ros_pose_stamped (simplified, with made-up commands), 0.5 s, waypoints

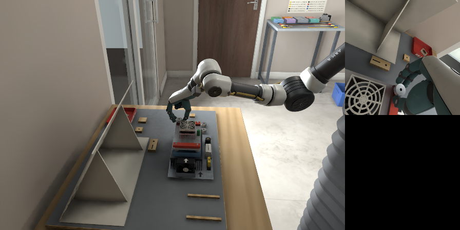R 542 -418 953, -1 -1 -100, 86 -51 0, 22, tips 15 28 124, 24 65 125, 6 66 125, -10 43 56, -22 42 51. Base. Camera 728 378 1466, -17 -84 -52, -98 21 -2
pose: {position: {x: 0.5419, y: -0.4176, z: 0.9529}, orientation: {x: 0.870, y: 0.493, z: -0.004, w: 0.002}}
gripper: {position: 0.0222}
thumb: {thumb_x: 0.0149, thumb_y: 0.0279, thumb_z: 0.1243}
index: {index_x: 0.0240, index_y: 0.0647, index_z: 0.1255}
middle: {middle_x: 0.0060, middle_y: 0.0655, middle_z: 0.1253}
ring: {ring_x: -0.0099, ring_y: 0.0432, ring_z: 0.0558}
little: {little_x: -0.0219, little_y: 0.0421, little_z: 0.0507}
base: {forward: 0.0000, left: 0.0000, turn_left: 0.000}

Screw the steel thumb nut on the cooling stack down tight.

pose: {position: {x: 0.5422, y: -0.4178, z: 0.9532}, orientation: {x: 0.528, y: 0.849, z: -0.001, w: -0.001}}
gripper: {position: 0.0227}
thumb: {thumb_x: 0.0150, thumb_y: 0.0286, thumb_z: 0.1242}
index: {index_x: 0.0240, index_y: 0.0652, index_z: 0.1255}
middle: {middle_x: 0.0060, middle_y: 0.0656, middle_z: 0.1252}
ring: {ring_x: -0.0098, ring_y: 0.0412, ring_z: 0.0630}
little: {little_x: -0.0215, little_y: 0.0397, little_z: 0.0570}
base: {forward: 0.0000, left: -0.0001, turn_left: 0.000}
